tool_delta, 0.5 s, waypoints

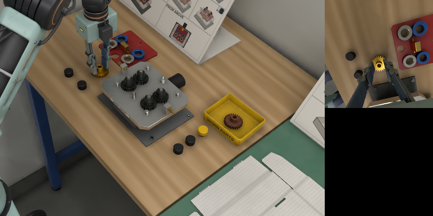R -129 905 947, 0 100 1, 76 -1 65, 30. Base. Camera 939, 4 75 66, 100 -6 0

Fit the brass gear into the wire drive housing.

R499500500500500500479 B500500500
